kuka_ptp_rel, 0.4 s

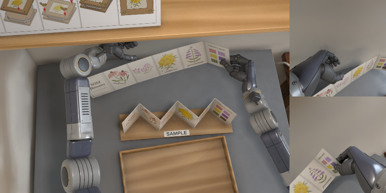R joints 67 36 -76 97 2 -24 105, 636 -237 168, 74 61 -28, 66 -72 20, 0, tips 16 42 124, 21 52 126, 5 51 124, -12 49 121, -27 49 109. L joints 12 71 -30 40 71 -66 10, 719 59 202, -12 -71 -70, -99 17 -1, 31, tips 15 -23 125, 21 -70 126, 4 -70 125, -12 -70 122, -28 -73 109. Torso joints 528. Base. Camera 180 133 1229, 34 -7 -94, -20 -98 0

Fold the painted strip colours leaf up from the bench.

R: PTP_REL {A1 0.24, A2 -0.14, A3 0.10, A4 -0.57, A5 -0.19, A6 1.32, A7 -0.23}
L: PTP_REL {A1 1.03, A2 -0.23, A3 1.08, A4 -1.17, A5 0.93, A6 -0.76, A7 -1.48}
L: GRIP(31.3)
